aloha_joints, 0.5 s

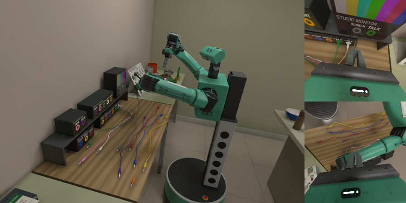R joints 124 14 -72 98 -62 88 -84, 410 90 453, 15 34 -93, 0 94 35, 5. L joints 108 22 -107 104 -123 71 91, 680 27 181, 71 -2 -71, -2 -100 0, 12. Torso joints 599. Base. Camera 173 1435 785, 20 -89 -42, -96 -25 8
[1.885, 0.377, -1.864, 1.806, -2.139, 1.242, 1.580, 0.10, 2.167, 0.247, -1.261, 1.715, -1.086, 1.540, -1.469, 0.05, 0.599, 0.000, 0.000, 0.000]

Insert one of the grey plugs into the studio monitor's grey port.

[1.857, 0.345, -1.869, 1.678, -2.133, 1.200, 1.522, 0.00, 2.168, 0.248, -1.260, 1.715, -1.085, 1.540, -1.469, 0.07, 0.598, 0.000, 0.000, 0.000]
